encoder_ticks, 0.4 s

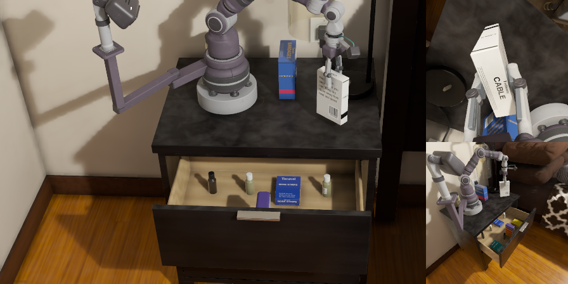R joints -23 38 -3 75 -4 66 -158, 296 120 396, 1 0 -100, 6 -100 0, 25. Camera 1364 -988 1397, -66 44 -61, 61 79 -8
1781,2479,2012,2906,1998,2800,245,25

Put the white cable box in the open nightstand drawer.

1911,2280,1948,3036,1970,2851,249,22
